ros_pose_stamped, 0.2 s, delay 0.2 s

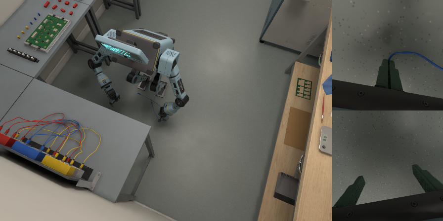R 396 -240 151, 1 0 -100, -98 18 -1, 100. L 339 278 46, 2 3 -100, -35 -94 -3, 1. Base. Camera 1050 619 2174, -35 -16 -92, -39 92 0
right_pose: {position: {x: 0.3960, y: -0.2404, z: 0.1512}, orientation: {x: -0.639, y: 0.769, z: -0.003, w: 0.001}}
right_gripper: {position: 0.1001}
left_pose: {position: {x: 0.3394, y: 0.2784, z: 0.0458}, orientation: {x: -0.984, y: 0.176, z: -0.006, w: 0.014}}
left_gripper: {position: 0.0015}
base: {forward: 0.0000, left: 0.0000, turn_left: 0.000}

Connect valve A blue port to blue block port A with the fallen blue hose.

right_pose: {position: {x: 0.3960, y: -0.2404, z: 0.1515}, orientation: {x: -0.639, y: 0.769, z: -0.003, w: 0.001}}
left_pose: {position: {x: 0.3636, y: 0.3366, z: 0.1002}, orientation: {x: -0.984, y: 0.175, z: -0.018, w: 0.040}}
left_gripper: {position: 0.0003}
